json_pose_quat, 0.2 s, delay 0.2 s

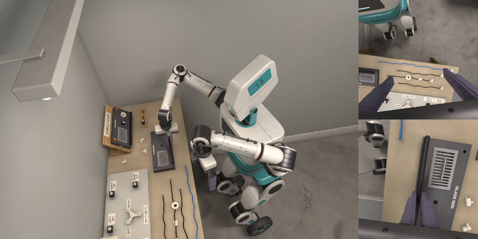R 417 -255 62, 0 0 -100, 96 -27 0, 11. L 393 199 397, 0 0 -100, 0 100 0, 128. Base. Camera 607 711 1384, -18 -64 -75, -92 39 -11
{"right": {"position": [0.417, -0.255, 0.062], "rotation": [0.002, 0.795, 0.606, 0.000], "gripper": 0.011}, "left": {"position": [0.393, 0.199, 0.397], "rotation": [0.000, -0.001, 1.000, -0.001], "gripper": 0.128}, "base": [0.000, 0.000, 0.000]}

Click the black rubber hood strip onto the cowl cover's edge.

{"right": {"position": [0.417, -0.255, 0.050], "gripper": 0.000}}
